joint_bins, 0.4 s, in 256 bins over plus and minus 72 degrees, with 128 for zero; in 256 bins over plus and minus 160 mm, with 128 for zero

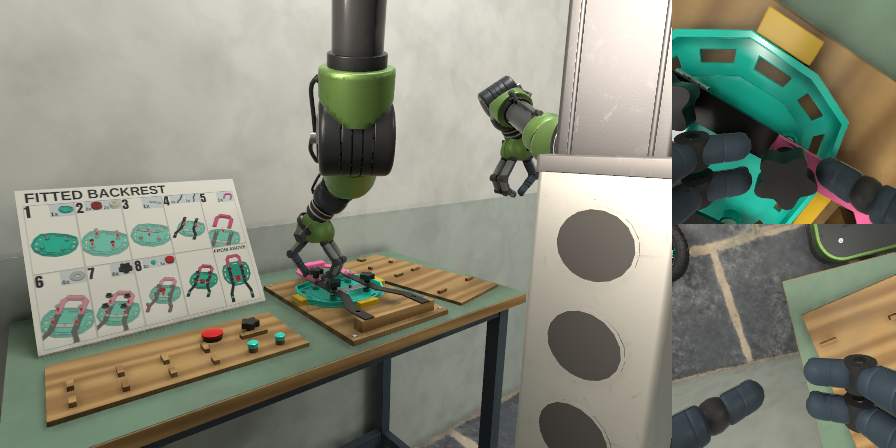R joints 30 -15 128 -37 -95 -120, 307 -426 224, 0 0 -100, 15 99 0, 23, tips 0 -20 129, 12 20 131, -12 20 131. L joints -33 11 70 -37 -64 -109, 513 9 45, -1 0 -100, 90 44 -1, 37, tips 0 28 129, 12 -28 131, -12 -26 130. Torso joints 797. Base. Camera -286 511 355, 81 -56 -19, -57 -82 0

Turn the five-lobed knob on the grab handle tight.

128 128 128 128 128 128 47 128 128 128 128 128 128 128 128 128 129 148 97 139 84 201 76 128 128 128 128 129 127 128 128 128 128 128 128 128
